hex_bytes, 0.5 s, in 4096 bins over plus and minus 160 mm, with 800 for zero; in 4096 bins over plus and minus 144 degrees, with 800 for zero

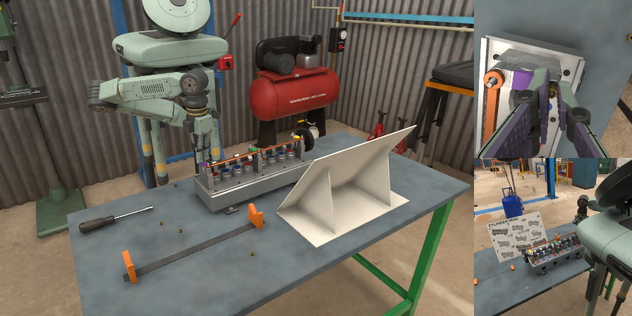R -134 480 928, -1 100 1, -68 -1 73, 7. Base. Camera 652, -1 47 88, 100 3 0

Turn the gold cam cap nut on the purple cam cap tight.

7F3802801805802B6DF1F800800800
